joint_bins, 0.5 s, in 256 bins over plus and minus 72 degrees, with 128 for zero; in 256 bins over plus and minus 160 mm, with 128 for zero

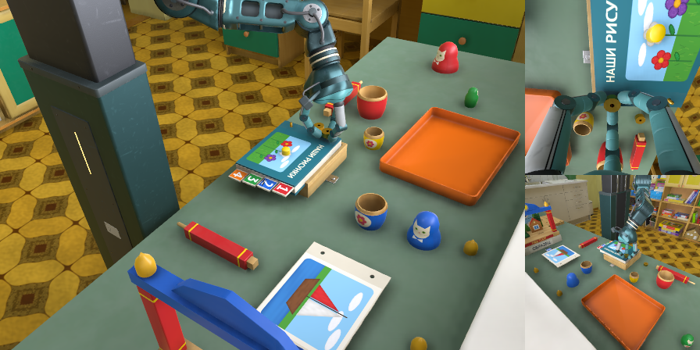R joints 56 3 79 -38 -66 -107, 217 -315 74, 0 0 -100, 46 89 0, 21, tips 0 -19 151, 16 9 151, -17 10 152. Torso joints 822. Base. Camera -546 -761 670, 60 50 -63, 60 -80 -7

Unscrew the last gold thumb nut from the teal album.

128 150 98 135 72 211 53 128 124 128 131 130 128 125 130 128 128 128 128 128
